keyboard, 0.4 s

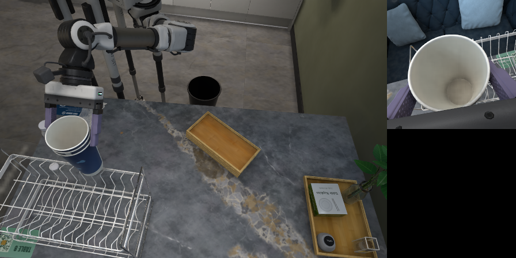R -256 502 294, -10 65 -75, -99 0 13, 90. Base. Camera 1704, 3 84 54, 100 -4 0

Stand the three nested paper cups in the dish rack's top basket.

> a11 f9 s62 x1
